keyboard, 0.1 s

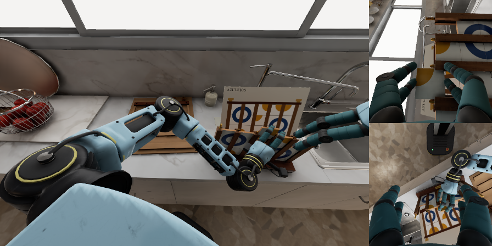R 306 225 117, 0 100 0, -85 0 52, 112, tips 19 -66 131, 19 66 131, -19 66 131, -19 -66 131. L 329 390 271, 73 -1 68, 2 100 -1, 51, tips 18 33 131, 19 -34 131, -19 -35 131, -19 35 131. Base. Head 32 49. Camera 1532, 0 75 66, 100 0 0

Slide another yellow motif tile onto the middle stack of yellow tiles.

L> middle 0 0 -1
